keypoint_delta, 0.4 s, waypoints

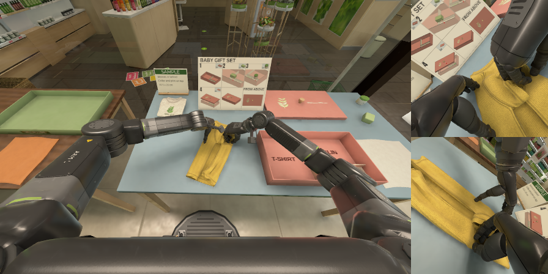R 132 599 422, 0 100 1, -92 -1 39, 5, tips 15 36 124, 21 55 125, 4 57 125, -12 52 122, -28 53 110. L 18 598 473, 0 100 0, -38 0 -93, 96, tips 15 10 124, 21 -101 125, 4 -104 125, -13 -104 122, -28 -101 104. Base. Head 0 52. Camera 615, 0 80 60, 100 0 0

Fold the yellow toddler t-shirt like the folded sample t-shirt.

R500504499506499499498499503t500499500i500500501m500501500r500501500l500500500 L493501503502499505498499496t499497500i499505501m500500500r500500499l500498499 B500500500
